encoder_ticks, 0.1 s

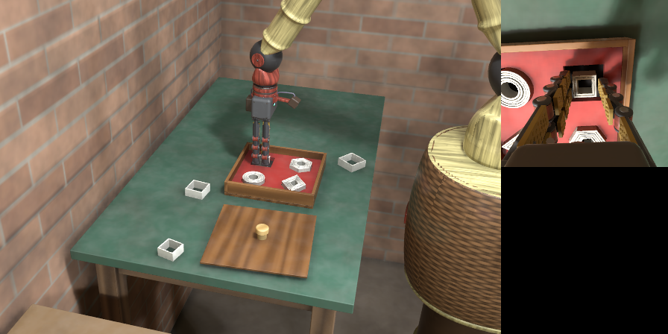R joints 12 30 38 80 0 32 -18, 609 -123 843, 0 0 -100, 11 -99 0, 38. Torso joints 281. Base. Camera 154 1202 1601, 30 -81 -50, -93 -36 2
2185,2386,2481,2961,2045,2411,1840,38,281,0,0,2048

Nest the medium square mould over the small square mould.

2185,2382,2479,2962,2045,2416,1841,47,281,0,0,2048
